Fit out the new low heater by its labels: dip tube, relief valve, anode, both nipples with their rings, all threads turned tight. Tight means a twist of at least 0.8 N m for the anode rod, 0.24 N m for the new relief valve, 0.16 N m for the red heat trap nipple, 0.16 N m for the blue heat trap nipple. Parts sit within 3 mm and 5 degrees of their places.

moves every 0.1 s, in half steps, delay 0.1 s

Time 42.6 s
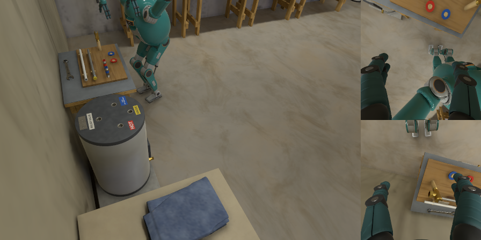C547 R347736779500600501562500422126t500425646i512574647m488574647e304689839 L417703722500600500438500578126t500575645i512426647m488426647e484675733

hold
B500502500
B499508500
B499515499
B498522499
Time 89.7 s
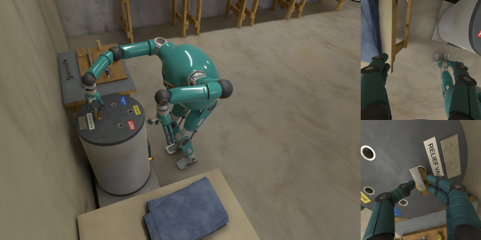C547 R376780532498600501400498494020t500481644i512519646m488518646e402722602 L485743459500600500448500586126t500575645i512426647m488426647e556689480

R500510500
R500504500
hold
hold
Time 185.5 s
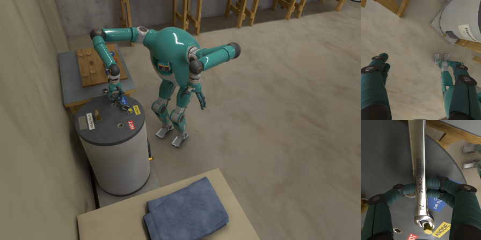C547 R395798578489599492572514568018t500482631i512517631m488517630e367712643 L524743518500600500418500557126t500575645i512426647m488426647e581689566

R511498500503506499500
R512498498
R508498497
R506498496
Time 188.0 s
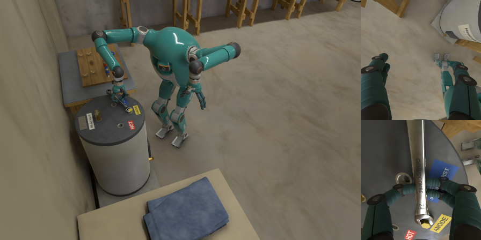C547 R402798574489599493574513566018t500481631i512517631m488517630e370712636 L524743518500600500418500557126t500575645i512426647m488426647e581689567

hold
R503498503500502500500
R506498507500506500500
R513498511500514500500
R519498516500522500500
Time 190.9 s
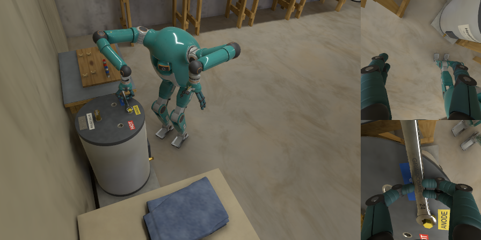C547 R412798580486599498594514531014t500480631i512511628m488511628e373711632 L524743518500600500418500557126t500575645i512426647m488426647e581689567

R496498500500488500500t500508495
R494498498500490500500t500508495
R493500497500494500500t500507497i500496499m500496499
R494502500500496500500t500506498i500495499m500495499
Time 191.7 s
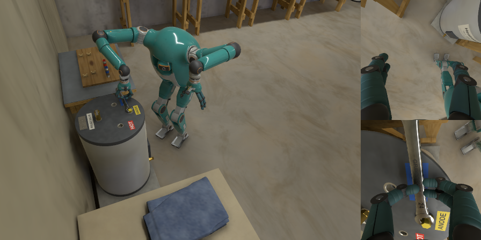C547 R409798581487599497591513539008t500487629i512512630m488512630e372711635 L524743518500600500418500557126t500575645i512426647m488426647e581689567

R495500502t500499501
hold
hold
R500494500
R500486500t500496500i500504500m500504500
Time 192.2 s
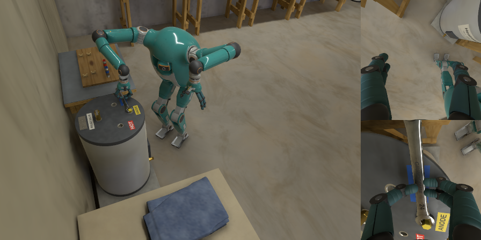C547 R409798581487599497591513539009t500486630i512512631m488513631e371711635 L524743518500600500418500557126t500575645i512426647m488426647e581689567

R499474502t500488500i500513500m500512500
R498468506t500480502i500521502m500520502
R492474514501498498500t500482504i500519504m500519504
R486482525501498496500
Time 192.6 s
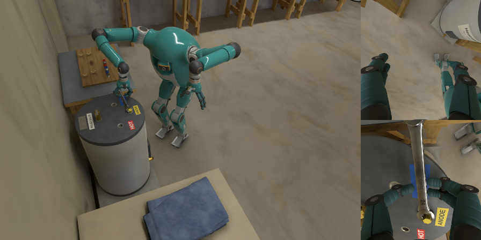C547 R408792582487599497591513540036t500472631i512526632m488526632e370708638 L524743518500600500418500557126t500575645i512426647m488426647e581689567

R478490539502498494500
R472494549503496493500
R469496552503496493500t500499500
R469496552503498493500e474494565
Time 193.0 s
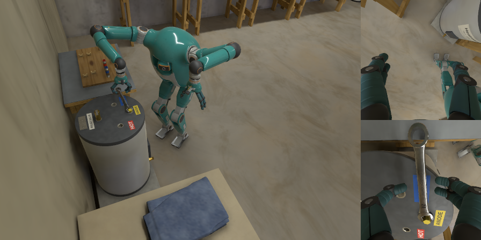C547 R403790591492600498590508542053t500464634i512534634m488535635e364707650 L524743518500600500418500557126t500575645i512426647m488426647e581689567

R470496553503498493500e479494565
R470496553503496493500e480500567
R472498549503496493500e483502564
R475496542502498494500e489500554
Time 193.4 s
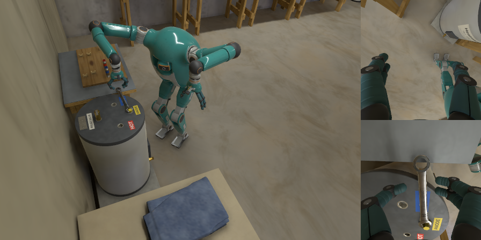C547 R396789604498600499590502545054t500464633i512535635m488535635e360707665 L524743518500600500418500557126t500575645i512426647m488426647e581689566

R485498526501498496500e496496533
R493500512e499498514
R496500505e500500506
Re499502502
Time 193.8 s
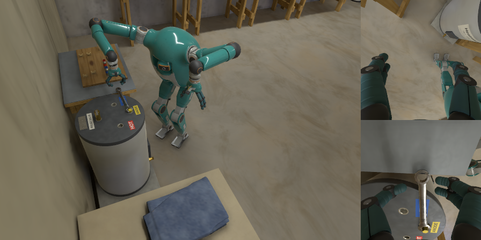C547 R394789608500600500589500545054t500464633i512535635m488535635e359707670 L524743518500600500418500557126t500575645i512426647m488426647e581689566

hold
hold
hold
R503510499
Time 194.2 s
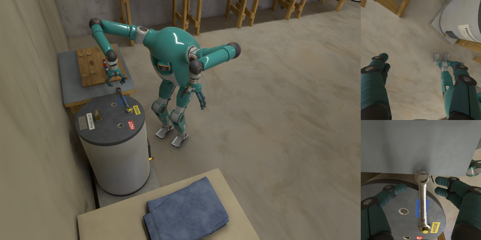C547 R394789608500600500589500545054t500464633i512535635m488535635e359707670 L524743518500600500418500557126t500575645i512426647m488426647e581689567

R505520498
R505526498
R503528499
R500530500
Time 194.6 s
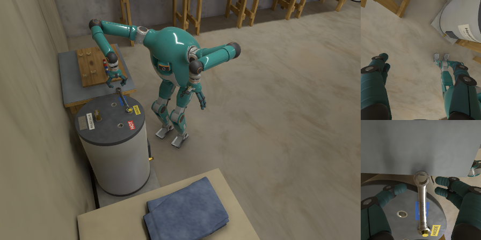C547 R395794608500600500589500545054t500464633i512535635m488535635e359709668 L524743518500600500418500557126t500575645i512426647m488426647e581689567

R500530500
R500528500
R500524500
R500514500
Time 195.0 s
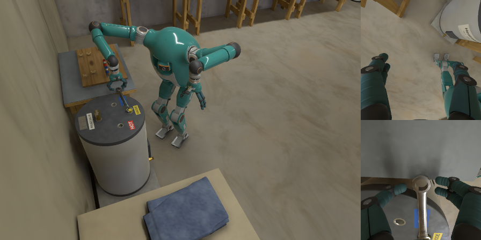C547 R395800608500600500589500545054t500464633i512535635m488535635e358712666 L524743518500600500418500557126t500575645i512426647m488426647e581689567

R500508500
hold
hold
Rt500503497i500496496m500496496
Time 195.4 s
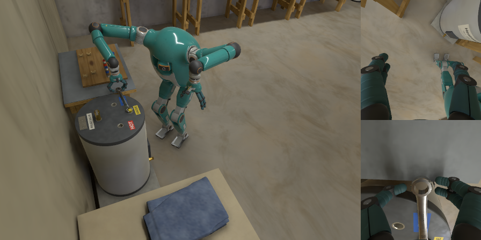C547 R395801608500600500589500545053t500464633i512535634m488535634e358712666 L524743518500600500418500557126t500575645i512426647m488426647e581689567

Rt500513496i500488496m500488496
hold
Rt500509498i500490499m500490499
Rt500504499
Rt500506499i500499499m500499499
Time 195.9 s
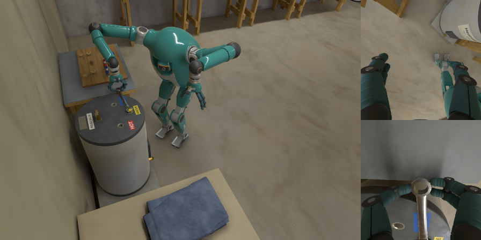C547 R395801608500600500589500545031t500475630i512523631m488523631e358712666 L524743518500600500418500557126t500575645i512426647m488426647e581689567

Rt500511497i500497498m500497498
Rt500515494i500493496m500493496
Rt500517491i500488494m500488494
Ri500487494
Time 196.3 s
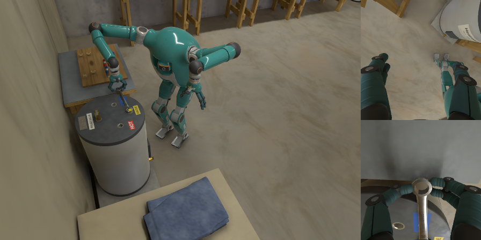C547 R395801608500600500589500545029t500479630i512525631m488525631e358712666 L524743518500600500418500557126t500575645i512426647m488426647e581689566

Rt500515492
Ri500488495m500488495
hold
Ri500487495
Rt500516491m500487495
R502500501500502500500i500486494
R507500503500504500500
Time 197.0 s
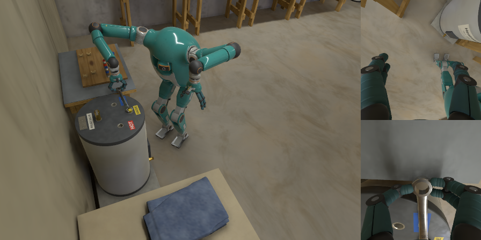C547 R395801608500600500589500545028t500479630i512524630m488524630e358713666 L524743518500600500418500557126t500575645i512426647m488426647e581689567

R510498506500504500500
R514498508500506500500
R516500509501508498500
R517500507501508498500
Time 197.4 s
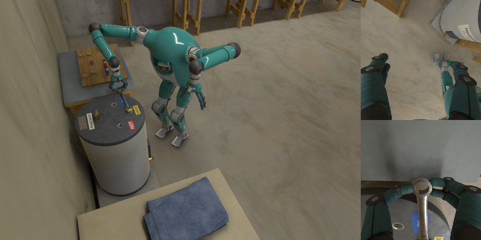C547 R397801609500600500591500541028t500479630i512524630m488524630e358713665 L524743518500600500418500557126t500575645i512426647m488426647e581689566

R515498506500506500500
R511498504500504500500
hold
R506500502
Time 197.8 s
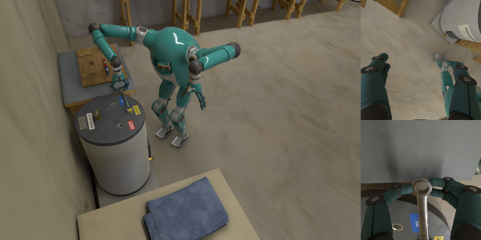C547 R399801610500600500593500537028t500478630i512524630m488524630e358712665 L524743518500600500418500557126t500575645i512426647m488426647e581689566

hold
Rt500517490
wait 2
R507498503500502500500
R509498504
R509500504501504498500
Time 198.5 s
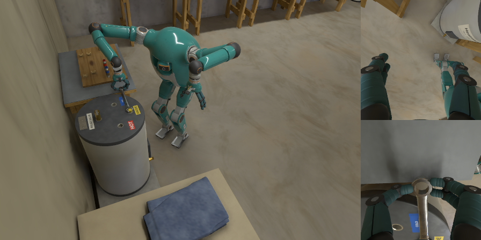C547 R399801610499600500593501536028t500478630i512523630m488524630e359712665 L524743518500600500418500557126t500575645i512426647m488426647e581689567

R511500504
hold
Ri500489495
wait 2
R506500502500498500500
R500498500500496500500
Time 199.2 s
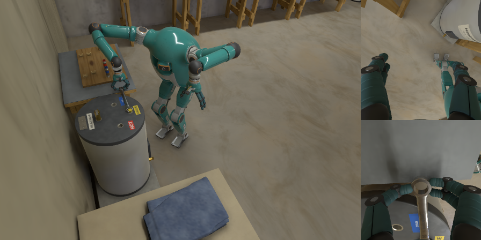C547 R400801610500600500593500536028t500477630i512523630m488523630e358713665 L524743518500600500418500557126t500575645i512426647m488426647e581689566

R496498499501496498500
R493500497501494498500
R491500496e503494499
R493498497500498500500
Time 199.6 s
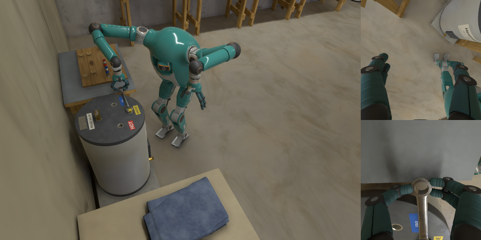C547 R398801609500600500592500540028t500478630i512524630m488524630e359712665 L524743518500600500418500557126t500575645i512426647m488426647e581689567

R496498499
R497500501
R496498505
R492498510
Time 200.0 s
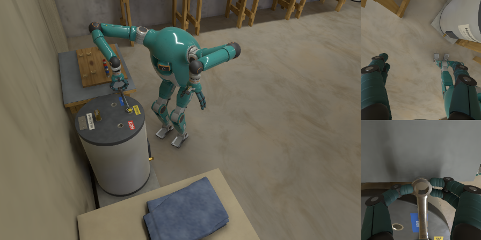C547 R397801609500600500592500540028t500478630i512524630m488524630e358712666 L524743518500600500418500557126t500575645i512426647m488426647e581689567

R490498513
R490498515
R490498513
R489498513
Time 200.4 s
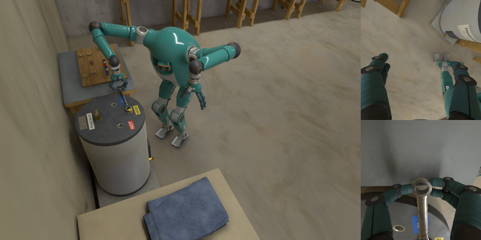C547 R395801612500600500592500540028t500478630i512524630m488524630e358712670 L524743518500600500418500557126t500575645i512426647m488426647e581689567

R489498511
R492498510
R492498503
R490496498
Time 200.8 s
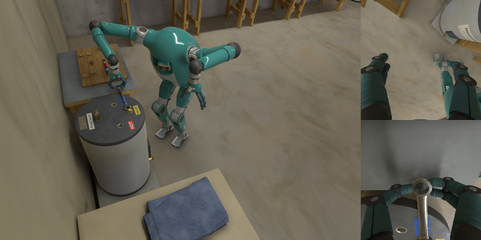C547 R393801614500600500592500540028t500478630i512524630m488524631e358712673 L524743518500600500418500557126t500575645i512426647m488426647e581689567

R485494494500498500500
R478492489
R475492488
R475492488
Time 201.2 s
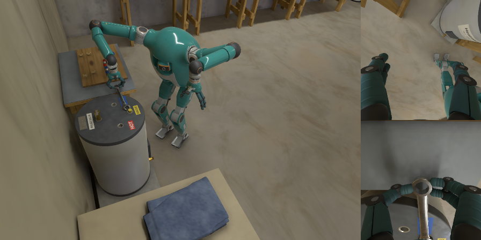C547 R389799613500600500591500541028t500478630i512524630m488524631e358711674 L524743518500600500418500557126t500575645i512426647m488426647e581689567

R477494489
R478494489500500500500
R486496492
R493498497
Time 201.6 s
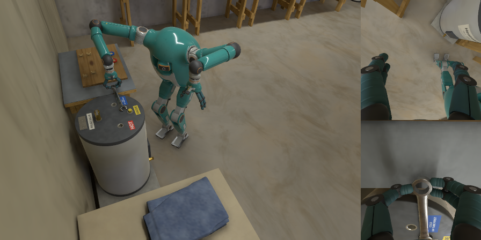C547 R384798610500600500591500541028t500478630i512524630m488524631e358711674 L524743518500600500418500557126t500575645i512426647m488426647e581689566

R498498499
hold
hold
hold
R501500496
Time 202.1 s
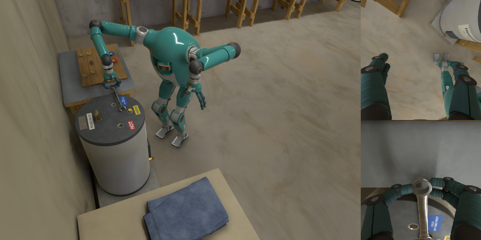C547 R384798610500600500591500541028t500478630i512524630m488524631e358711674 L524743518500600500418500557126t500575645i512426647m488426647e581689567

R503500493
R507498483
R508498473
R511498466
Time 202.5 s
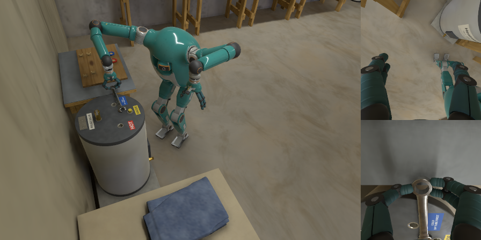C547 R385798606500600500591500541028t500478630i512524630m488524631e358712670 L524743518500600500418500557126t500575645i512426647m488426647e581689567

R512498464e507498462
R513498462e510494459
R513500462
R513500462
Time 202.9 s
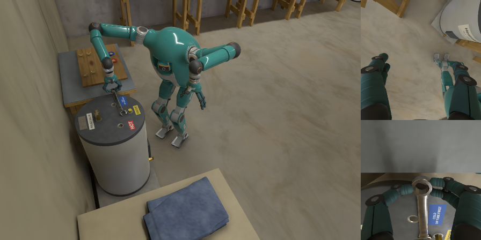C547 R388798597500600501591500541028t500478630i512524630m488524631e360712661 L524743518500600500418500557126t500575645i512426647m488426647e581689566

R513496462
R512500464
R511500466
R508500473
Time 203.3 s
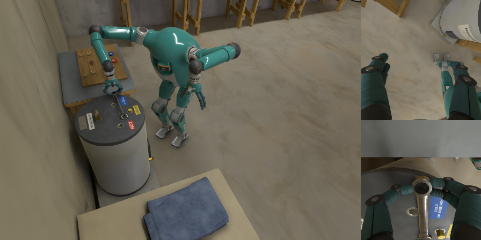C547 R391798589500600500591500541028t500478630i512524630m488524631e362712653 L524743518500600500418500557126t500575645i512426647m488426647e581689566

R504500484
R501502492
R501506498t500514493i500491497m500490496
Rt500505498i500497499m500496499
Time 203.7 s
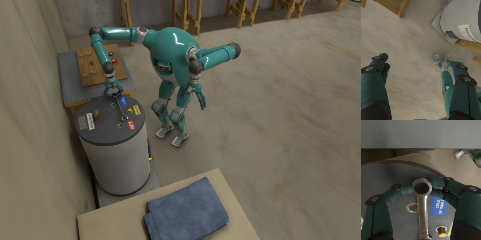C547 R391799588500600500591500541028t500478630i512524630m488524631e362713651 L524743518500600500418500557126t500575645i512426647m488426647e581689566

Rt500499500i500501500m500501500
R500500500t500498500i500502500m500502500
Rt500497500i500503500m500503500
Rt500496500i500504500m500504500
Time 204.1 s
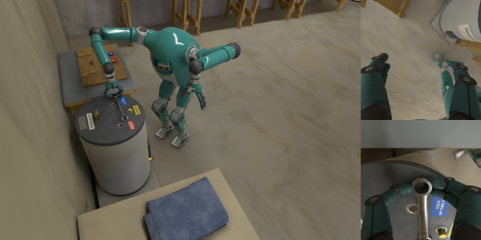C547 R391799588500600500591500541034t500476630i512527631m488527631e362713651 L524743518500600500418500557126t500575645i512426647m488426647e581689566

Rt500493500i500504500
Rt500495500i500502500
Rm500501499
hold
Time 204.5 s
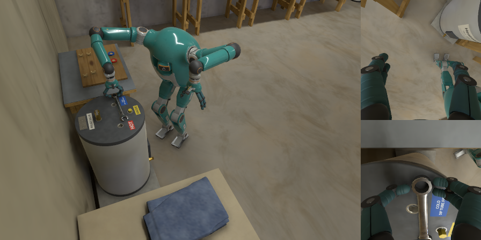C547 R391799588500600500591500541042t500470630i512530631m488530631e362713651 L524743518500600500418500557126t500575645i512426647m488426647e581689566

R500498500
R500494500t500499500
R500486500t500504500i500496500m500496500
R500472500t500504499i500498499m500498500
R503458499t500508497i500494498m500495498
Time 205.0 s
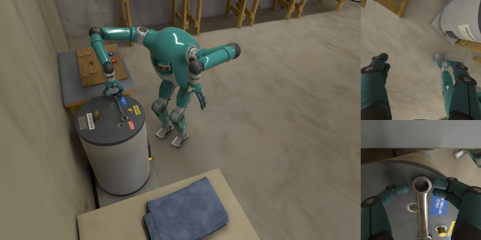C547 R391797588500600500591500541040t500471630i512528631m488528630e362712652 L524743518500600500418500557126t500575645i512426647m488426647e581689566

R505458493t500500499i500499499m500499499
R509462484499498502500t500504499i500495499m500495499e511476487
R517472468t500498501i500500501m500499501e516484472
R524474451t500502500i500497500m500498500e523492453
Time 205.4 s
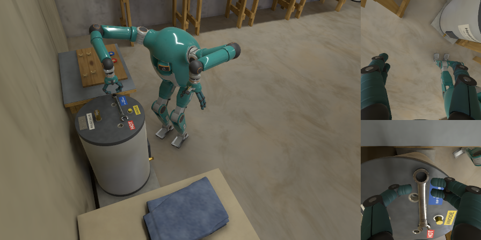C547 R393788585499600500591501542032t500475628i512524629m488525629e364708650 L524743518500600500418500557126t500575645i512426647m488426647e581689567

R528478445499500502500t500498501i500501501m500501501e528494446
R528474440499498504500
R531474439
R530474441499498502500
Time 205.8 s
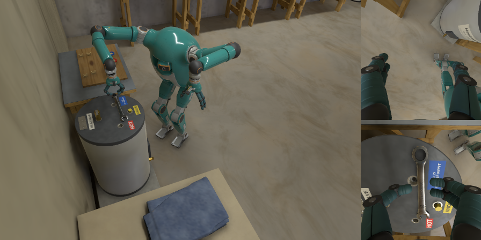C547 R399783573498600499590502543033t500474629i512524630m488525630e371707638 L524743518500600500418500557126t500575645i512426647m488426647e581689567

R527476444497498503500
R524480451
R515486467
R509492484
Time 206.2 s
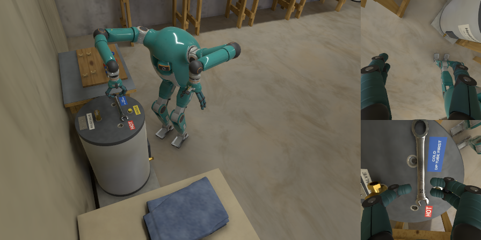C547 R404778561497600498590504544034t500474629i512525630m488525630e377707629 L524743518500600500418500557126t500575645i512426647m488426647e581689567

R503496493
hold
R500500500
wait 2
R498502499
R498508499500502500500
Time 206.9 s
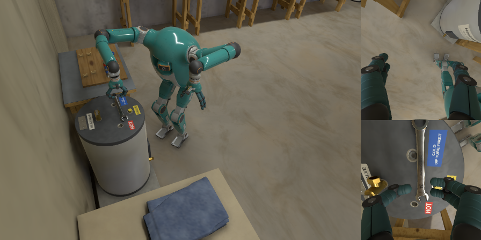C547 R405777560497600498590504544034t500474629i512525630m488525630e378707629 L524743518500600500418500557126t500575645i512426647m488426647e581689567

R498524499e501504498
R498544499500502500500e500514494
R498562499500502500500e499524491
R498572499500502500500e500532489
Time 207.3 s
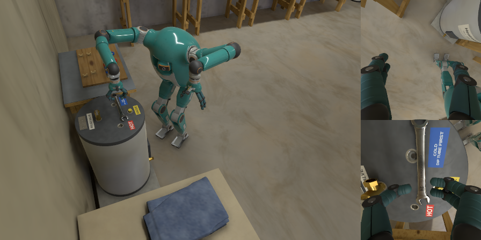C547 R404786559497600498591504542034t500474629i512525630m488525630e378710627 L524743518500600500418500557126t500575645i512426647m488426647e581689567

R498568499e501534487
R498556499e498530493
R500540500
R500524500
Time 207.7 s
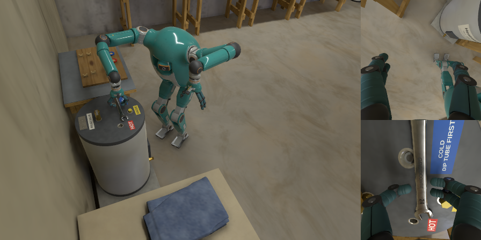C547 R404799559497600499591504541034t500474629i512525630m488525630e378716625 L524743518500600500418500557126t500575645i512426647m488426647e581689566

R500518500
R499518502
R500512500
R500510500
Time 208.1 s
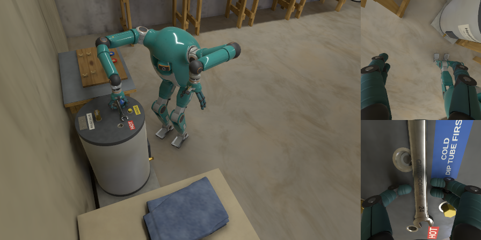C547 R404801559497600498591504541033t500474629i512524629m488524630e378718625 L524743518500600500418500557126t500575645i512426647m488426647e581689567

hold
R498508499i500502502m500501502
hold
Ri500502503m500502503
hold
R498506499i500502503
R498504499t500505500i500498502m500497502
